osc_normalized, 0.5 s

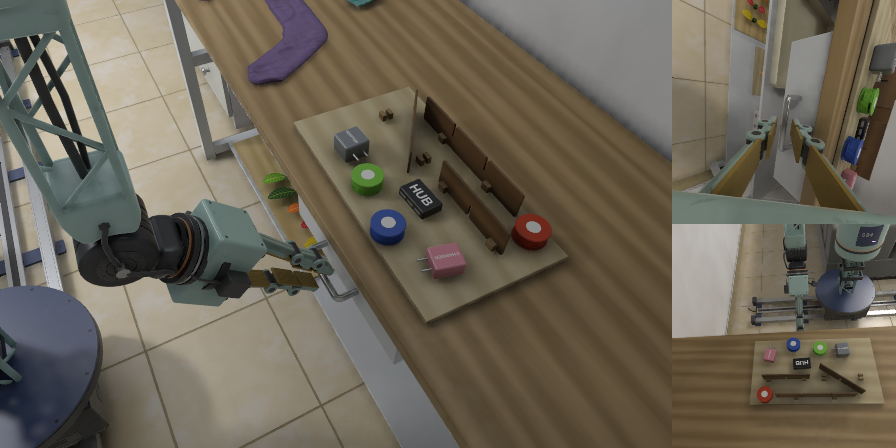R 681 -420 48, 71 -1 -71, 71 -1 71, 28. Base. Camera 495 -851 755, 30 55 -78, 88 -47 0

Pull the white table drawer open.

[0.051, -0.002, -0.051, 0.000, 0.000, 0.000, 0.78, 0.000, 0.000, 0.000]
